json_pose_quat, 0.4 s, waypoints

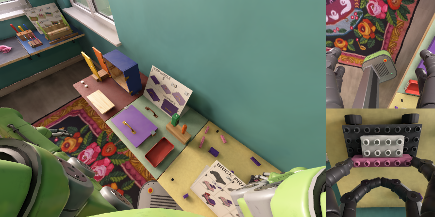R 219 -611 55, 1 0 -100, 63 77 0, 88, tips 19 -50 146, 18 55 146, -18 4 139, -18 -5 139. L 268 551 327, 0 0 -100, 90 -44 0, 126, tips 18 74 147, 18 -74 147, -18 -74 147, -18 74 147. Base. Camera 102 8 956, 56 4 -82, 8 -100 0
{"right": {"position": [0.219, -0.611, 0.055], "rotation": [0.003, 0.336, 0.942, 0.001], "gripper": 0.088, "thumb": [0.019, -0.050, 0.146], "index": [0.018, 0.055, 0.146], "middle": [-0.018, 0.004, 0.139], "ring": [-0.018, -0.005, 0.139]}, "left": {"position": [0.268, 0.551, 0.327], "rotation": [0.001, 0.849, 0.529, -0.001], "gripper": 0.126, "thumb": [0.018, 0.074, 0.147], "index": [0.018, -0.074, 0.147], "middle": [-0.018, -0.074, 0.147], "ring": [-0.018, 0.074, 0.147]}, "base": [0.000, 0.000, 0.000]}

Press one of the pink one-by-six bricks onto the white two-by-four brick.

{"right": {"position": [0.218, -0.605, 0.043], "rotation": [0.003, 0.340, 0.940, -0.001], "gripper": 0.073, "thumb": [0.019, -0.004, 0.134], "index": [0.019, -0.009, 0.126], "middle": [-0.018, -0.020, 0.123], "ring": [-0.018, 0.020, 0.123]}, "left": {"position": [0.268, 0.551, 0.328], "rotation": [0.002, 0.853, 0.523, 0.001]}, "base": [0.001, 0.000, 0.001]}
